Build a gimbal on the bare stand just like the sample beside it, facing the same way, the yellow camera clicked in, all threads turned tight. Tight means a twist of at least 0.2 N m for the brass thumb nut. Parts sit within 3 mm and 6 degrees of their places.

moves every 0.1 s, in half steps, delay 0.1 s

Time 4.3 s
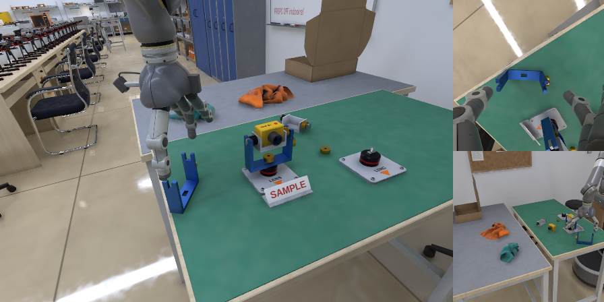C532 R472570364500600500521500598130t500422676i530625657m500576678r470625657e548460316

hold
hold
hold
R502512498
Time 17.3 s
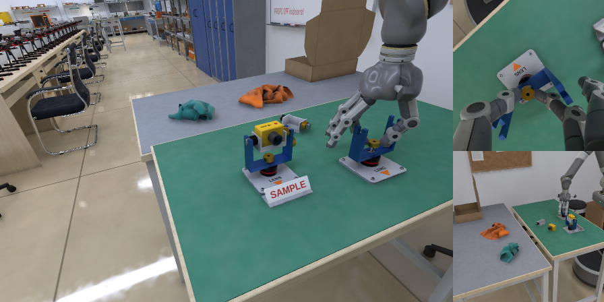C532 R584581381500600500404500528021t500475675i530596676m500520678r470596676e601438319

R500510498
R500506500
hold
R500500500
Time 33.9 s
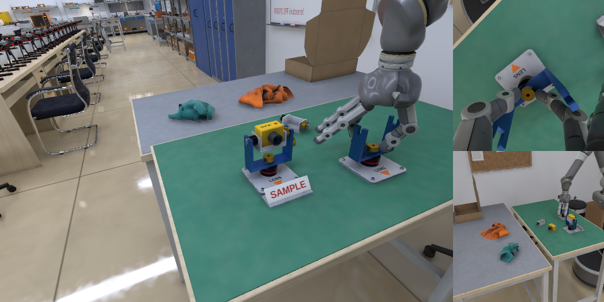C532 R585584381500600500405500531024t500474676i530624658m500522678r470623659e601439320

R500500500500612500500t500515494i500492506m500478491r500492506
R500500500500612500500t500512496i500492506m500483494r500491507
R500498500500610500500i500492506r500492506
R500498500500610500500i500492505
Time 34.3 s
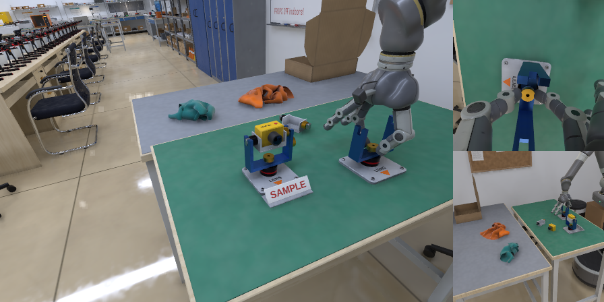C532 R585585381500600500457500590020t500476675i530616664m500519677r470615665e596439320

R502498500500610500500t500511496i500492505r500499501
R502498500500590500500t500506498i500498501m500491497
R500500500500550500500t500501500i500505497m500499500r500501500
R500500500500496500500t500499500m500501500
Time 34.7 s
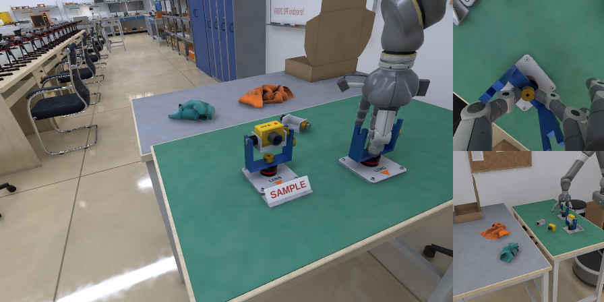C532 R585584381500600500538500593020t500476675i530607670m500520678r470609670e591439319

R500498500500436500500t500497500m500502500
R500500500500400500500t500496500m500503500
R498500500500390500500
R498500500500388500500t500499500i500502499m500503500r500503498
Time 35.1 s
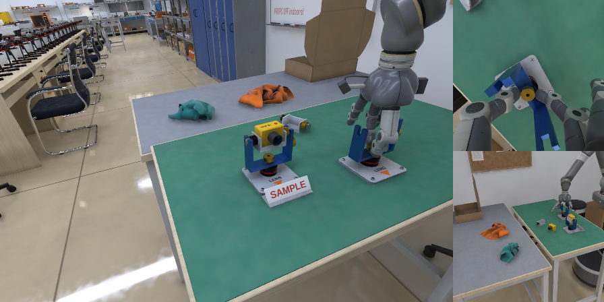C532 R585584381500600500509500600026t500473676i530612667m500523678r470608670e593439319

R500500500500388500500i500507495r500508494e517498504
R500500500500390500500i500509493m500502500r500507495
R498500498500390500500r500506496
R500500498500396500500t500504500i500507494m500496500r500512490
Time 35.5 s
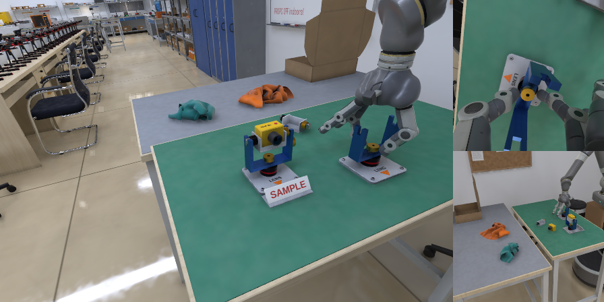C532 R584584381500600500430500572030t500471676i530618663m500525678r470613667e598439320

R502500500500434500500t500505500m500495500
R500500500500482500500t500505500
R498500500500540500500t500506498i500499500m500492497r500503497
R500500500500588500500t500512495i500496504m500482492r500498502
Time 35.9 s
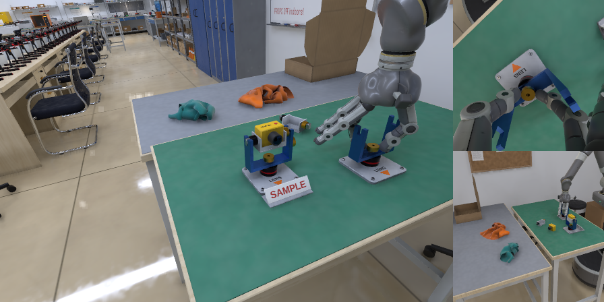C532 R585584381500600500404500529024t500474676i530624657m500522678r470622659e601439321

R500500500500610500500t500516494i500493506m500477490r500493505
R500500502500612500500i500492506m500479491r500492506
R500498502500610500500t500517494i500492506m500476491r500492506
R500498500500612500500i500492506r500492505
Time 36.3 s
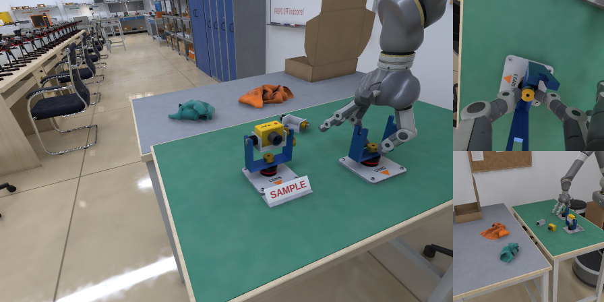C532 R585585381500600500451500587020t500476675i530618663m500520677r470615664e596439320

R502498500500612500500i500492505m500477491r500492505
R502498500500610500500t500515494i500492505m500479491r500493505
R500500500500582500500t500507498i500499500m500489497r500500501
R500498500500540500500t500499500i500506496m500499500r500504497
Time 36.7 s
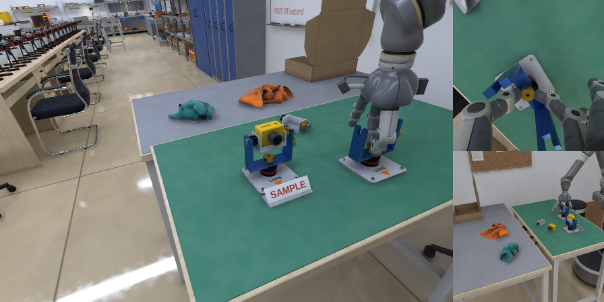C532 R585584381500600500534501594020t500476675i530608670m500520677r470607671e591439319

R500498500500484500500t500498500m500501500
R500500500500426500500t500497500m500502500
R500500500500396500500m500502499
R498500500500388500500
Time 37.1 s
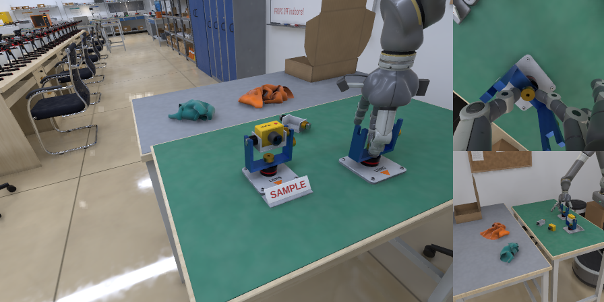C532 R585584381500600500536500593024t500474676i530613666m500522678r470609669e592439319

R498500500500388500500m500502500r500502499
R500500500500390502500i500506496m500503501r500507495
R500500498500390502500r500507495
R500500498500390500500
